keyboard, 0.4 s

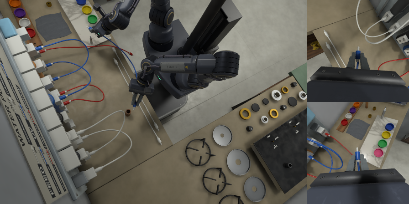R -119 1013 666, -57 79 25, 46 6 89, 14. L 106 1045 300, -20 80 -56, -98 -16 12, 14. Base. Camera 2087, 18 94 28, 98 -18 0

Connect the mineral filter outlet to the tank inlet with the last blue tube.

R> a43 r46 w7 k2 q15 j1 x14 L> a73 r43 w47 i2 e14 j4 x14
